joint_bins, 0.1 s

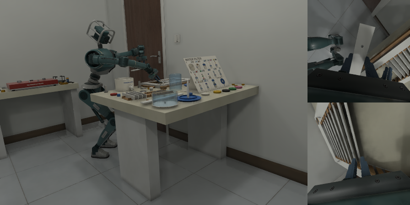R joints 84 16 -100 78 -111 34 -66, 596 70 783, 46 54 -71, -46 -54 -71, 13. L joints 102 52 -88 115 102 -97 -34, 400 201 912, 0 0 -100, 99 -14 0, 35. Torso joints 259. Base. Camera 944 -2128 1055, -18 96 -22, 98 17 -6

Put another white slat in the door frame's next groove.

135 137 127 139 133 133 128 30 129 128 128 128 129 127 128 0 126 128 128 128
